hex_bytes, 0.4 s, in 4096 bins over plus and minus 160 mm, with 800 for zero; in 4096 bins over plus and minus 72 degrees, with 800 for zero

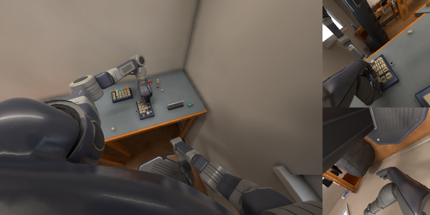R 167 782 -49, 34 -27 -90, 12 96 -24, 96, tips 15 -12 123, 21 106 124, 4 106 125, -13 107 122, -28 104 102. L -110 601 419, 2 100 -6, -30 6 95, 6, tips 18 -31 107, 18 -59 108, 7 -44 66, -10 -41 59, -21 -41 53. Base. Camera 1438, 0 86 52, 100 0 0

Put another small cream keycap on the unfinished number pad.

8008008008008008000008008008008008008008008008008008008008008008007EC8198388037FC7B1FA5800800800800800800800800800800800800800800800800800800
